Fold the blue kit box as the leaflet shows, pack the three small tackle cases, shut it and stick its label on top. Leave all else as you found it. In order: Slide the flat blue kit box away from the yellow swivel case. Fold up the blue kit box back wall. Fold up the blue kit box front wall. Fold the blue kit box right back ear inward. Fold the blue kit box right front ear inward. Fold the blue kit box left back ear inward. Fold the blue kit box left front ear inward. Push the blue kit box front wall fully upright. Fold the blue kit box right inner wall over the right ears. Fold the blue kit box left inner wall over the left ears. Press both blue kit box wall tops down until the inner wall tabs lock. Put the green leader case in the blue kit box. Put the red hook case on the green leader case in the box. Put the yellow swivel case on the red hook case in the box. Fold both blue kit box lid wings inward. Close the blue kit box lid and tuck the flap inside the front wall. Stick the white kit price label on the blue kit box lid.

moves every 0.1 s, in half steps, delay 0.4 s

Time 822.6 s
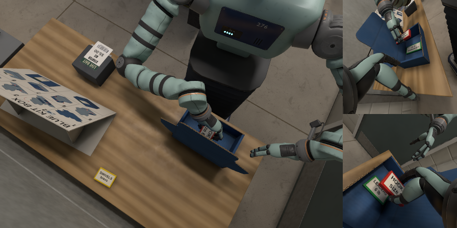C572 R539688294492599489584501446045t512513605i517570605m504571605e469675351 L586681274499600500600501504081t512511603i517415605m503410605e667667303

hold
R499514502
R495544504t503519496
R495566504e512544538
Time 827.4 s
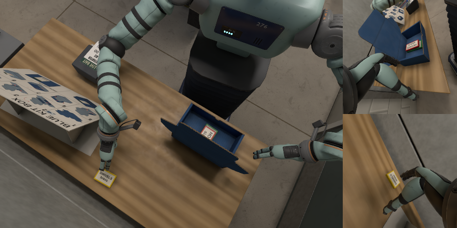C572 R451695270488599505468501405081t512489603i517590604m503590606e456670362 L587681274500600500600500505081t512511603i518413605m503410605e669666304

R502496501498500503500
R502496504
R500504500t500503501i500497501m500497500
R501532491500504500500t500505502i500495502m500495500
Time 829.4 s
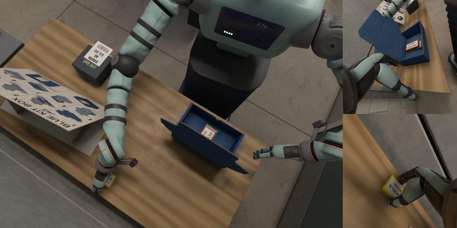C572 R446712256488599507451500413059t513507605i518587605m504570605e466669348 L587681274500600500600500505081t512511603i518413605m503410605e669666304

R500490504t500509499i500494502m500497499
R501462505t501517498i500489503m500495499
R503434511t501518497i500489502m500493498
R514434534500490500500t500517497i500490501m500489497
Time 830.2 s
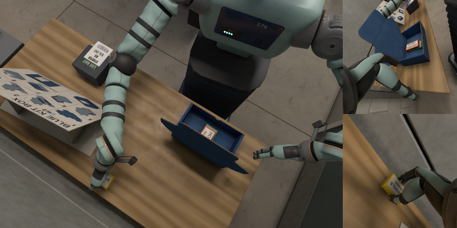C572 R447703258488599506452500412045t514515604i517575608m503570606e465668349 L587681274500600500600500505081t512511603i518413605m503410605e669666304

R545480604501458498500
R543480596503458499500t498516497i500499500m501486497
R542482586503458499500
R544482575504454498500
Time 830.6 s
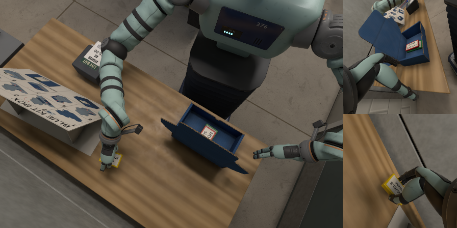C572 R457695279486599502480499402043t514514605i517571608m503569606e453673371 L587681274500600500600500505081t512511603i518413605m503410605e669666304

R544480571502450497500
R548480568501444498500e487488548
R553478564501440498500e489488538
R553476555501440498500e490484524
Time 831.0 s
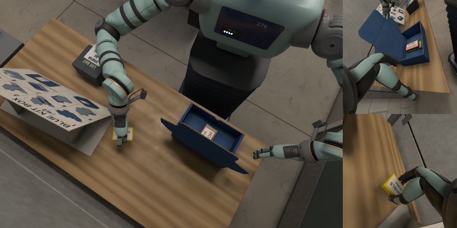C572 R465692296485599498508499400044t514514605i518571608m503569606e448672384 L587681274500600500600500505081t512511603i518413605m503410605e669666304

R554476551503440499500e492484514
R551476547501440498500
R550478546501438498500
R548478545501438498500
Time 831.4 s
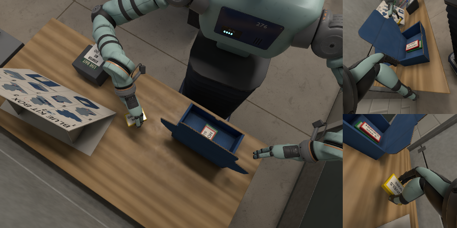C572 R477687311488599492554500416044t513514605i518571608m503569606e444668397 L587681274500600500600500505081t512511603i518413605m503410605e669666304

R544480540501444498500
R529486526501466498500e498498487
R511494509501488498500
hold
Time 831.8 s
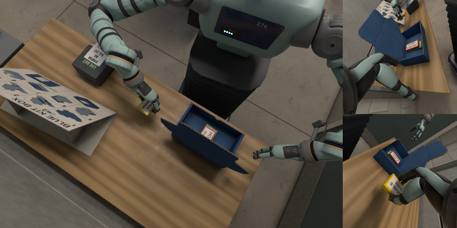C572 R487683319492599488583500444044t513514605i518571608m503569606e443665398 L587681274500600500600500505081t512511603i518413605m503410605e669666304

hold
B499501499
B495507492
Rt497516497 B487519480
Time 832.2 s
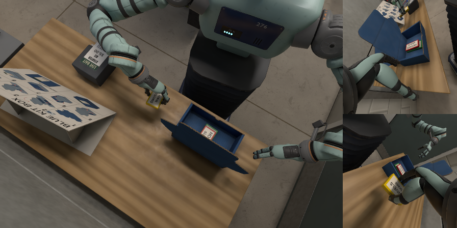C572 R492681323495599487593500462044t513514605i518571608m503569606e442664396 L587681274500600500600500505081t512511603i518413605m503410605e669666304

B478531467
B473539459
B471542456
B473539459
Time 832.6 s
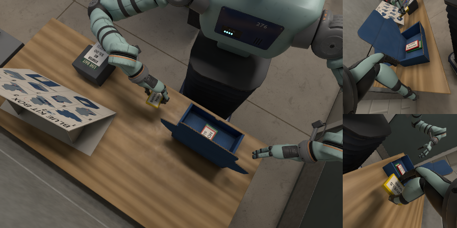C572 R492682325495599487592499461044t513514605i518571608m503569606e444664398 L586681274501600500600499503081t512511603i518413605m503410605e670666303

B479530468
B487518480
hold
L486498501
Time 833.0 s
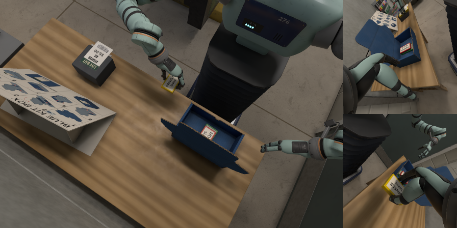C572 R510680342492599487586500448044t512514604i518571608m503569606e471664421 L596681278499600500599501489081t512511603i518413605m503410605e680666294

Rt500516497m501485496
hold
hold
hold
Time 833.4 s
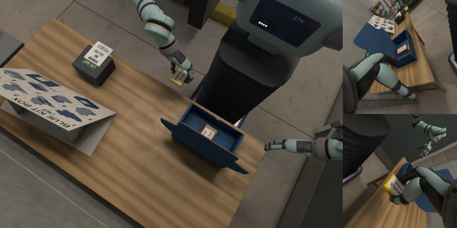C572 R513681345492599488584500445044t512514604i518571608m503569606e478664426 L597681278500600500599500486081t512511603i518413605m503410605e682666291

R503496502
hold
hold
hold
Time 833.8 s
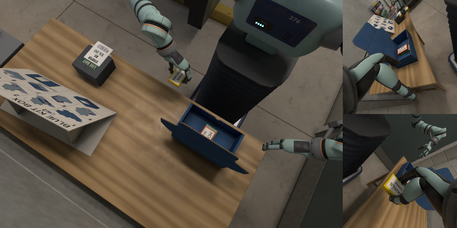C572 R512681345493599488584500445044t512514604i518571608m504569606e478664426 L596681278500600500599500486081t512511603i518413605m503410605e682666292

R523502462 L487476499511480504500t500496501i500504500m500504500
R543506423 L470458496522458511500t500491501i500510500m500510500
R551508407e513526389 L466460487525452513500t500487501i500510500m500513500
R551510407e523526391 L469466482525452513500t500486501i500507499m500513500
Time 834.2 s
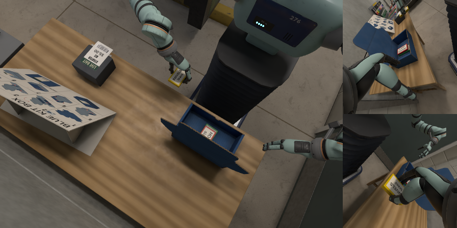C572 R512681345493599488584500445044t512514604i518571608m504569606e478664426 L596681278500600500599500486081t512511603i518413605m503410605e682666292

R552508410e529520396 L466468475525452513500t500487500i500508499m500512500
R551508411e534516399 L460470469525450513500t500488500i500511500m500512500
R551508411e541512404 L455470459525450513500t500489500i500512500m500512500
R552508410t501516497m500485496e547506409 L450470451523452512500t500498500i500501500m500501500
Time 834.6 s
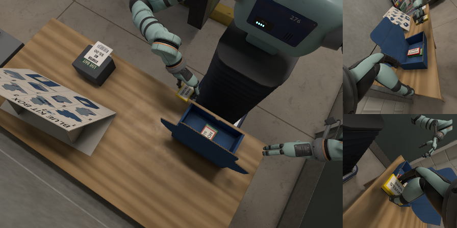C572 R521683329493599489584500445044t512514604i518571608m504569606e478667409 L589674276491599514598506516065t512500604i517424606m503421605e680664289

R550508409e552502412 L453474451523452512500t501492499i500504499m500502499
R546508416e553500422 L457478456525452513500t500498500i500504500m500504500
R530502450e535500453 L459478459525452513500t500496500m500504500
R513498487497500501500 L461478463522454511500t500499500i500501500m500499500
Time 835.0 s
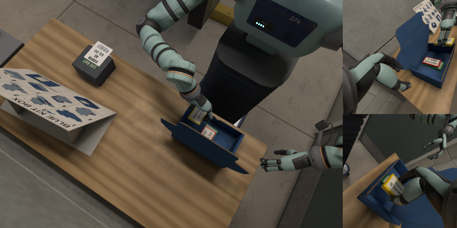C572 R533686305493599489584500445044t513514604i518571608m504569606e488671382 L577667267473592528582507557038t512486605i517435605m503436605e672662284

L475486480513470505500t501491499i500505499m500501500
Lt500499500i500501500
Lt500497500i500503500
Lt500503500i500498500
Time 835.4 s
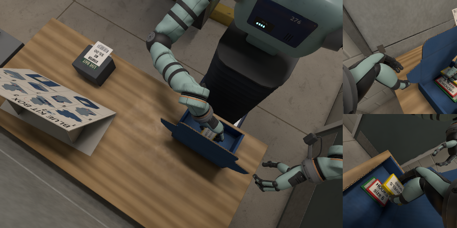C572 R539688293492599489584500445044t514514605i518571608m503569606e495670372 L569663258456584533560500580032t513483604i517439605m503438605e666661281

hold
R499496502
L498498503
hold
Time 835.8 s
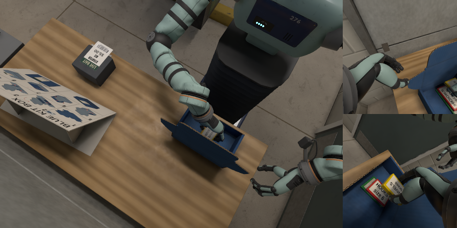C572 R539688294492599488584500445044t514514605i518571608m503569606e495670371 L566662256452582532552498585027t513479604i517441605m503439605e664660280

L500496504
Rt498516497
hold
hold
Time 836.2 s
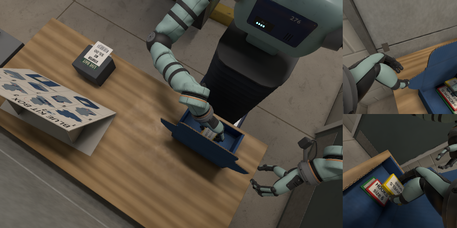C572 R539688293492599488584500445044t514514605i518571608m503569606e495670371 L566662256452582532552498585030t513482604i517439605m503439605e664660280

R501522503
R503548502
R503560502500502500500
R501560503
R500540504
